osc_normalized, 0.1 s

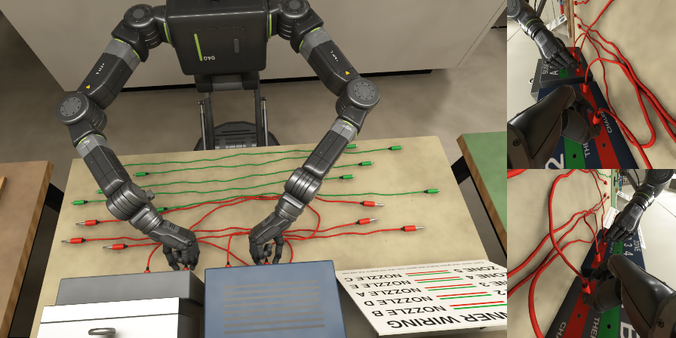R 709 -119 64, 72 2 -70, -2 100 0, 13, tips 15 27 124, 16 67 125, 7 43 73, -10 41 65, -21 39 59. L 711 94 62, 76 4 -65, -6 100 0, 14, tips 15 -27 124, 15 -67 125, 6 -43 72, -10 -40 65, -21 -39 58. Base. Camera 881 63 887, -47 1 -88, 6 100 -2

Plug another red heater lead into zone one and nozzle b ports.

[-0.072, -0.050, 0.033, 0.000, 0.003, -0.094, 0.69, 0.000, 0.000, 0.000, 0.000, 0.000, 0.000, 0.000, 0.000, 0.000, 0.000, 0.000, 0.000, 0.000, 0.000, 0.000, -0.071, 0.041, 0.033, -0.009, 0.010, 0.088, 0.72, 0.000, 0.000, 0.000, 0.000, 0.000, 0.000, 0.000, 0.000, 0.000, 0.000, 0.000, 0.000, -0.002, 0.001, 0.010, 0.000, 0.000, 0.000]
